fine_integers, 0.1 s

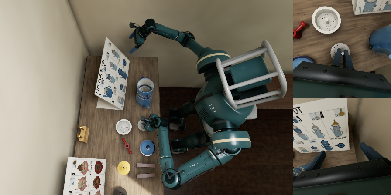R 510 -471 247, 57 2 -82, 3 -100 0, 110. L 424 28 68, 43 -23 -87, -47 -88 0, 8. Base. Camera 487 318 1250, -7 -37 -93, -100 3 6
50961,-47099,24666,-29850,-416,-9365,11000,42421,2850,6800,28414,-7083,7380,845,0,0,0

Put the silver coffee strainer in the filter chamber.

50962,-47100,24669,-29848,-414,-9363,11000,42420,2850,8300,28415,-7079,7382,0,-3,1,0
